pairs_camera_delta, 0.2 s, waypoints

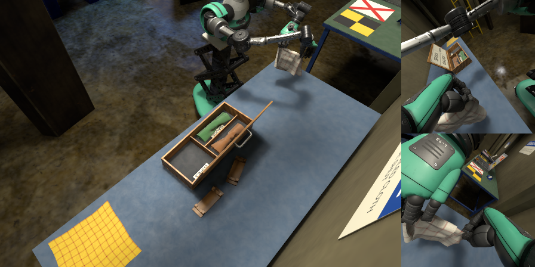R 597 -465 1521, -3 56 83, 74 -54 40, 0, tips 16 42 125, 22 52 126, 5 46 124, -12 47 121, -28 49 109. L 491 -550 1576, -5 55 83, 70 -58 42, 0, tips 12 -59 117, 20 -51 122, 3 -65 124, -12 -58 121, -27 -60 109. Base. Camera 2069, 2 -57 -82

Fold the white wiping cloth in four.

R: position x=-1 y=+1 z=-1 rotation rx=+0.1 ry=+0.1 rz=-0.1 thumb thumb_x=+5 thumb_y=+40 thumb_z=-24 index index_x=-3 index_y=-25 index_z=-12 middle middle_x=+0 middle_y=-8 middle_z=-6 ring ring_x=+0 ring_y=+0 ring_z=+0 little little_x=+1 little_y=+0 little_z=+0 | L: position x=-1 y=+1 z=+0 rotation rx=+0.1 ry=+0.0 rz=+0.0 thumb thumb_x=+8 thumb_y=-18 thumb_z=-12 index index_x=-1 index_y=+10 index_z=-5 middle middle_x=+1 middle_y=+9 middle_z=-3 ring ring_x=+0 ring_y=+0 ring_z=+0 little little_x=+0 little_y=+0 little_z=+0 | base forward=+0 left=-10 turn_left=+0.0
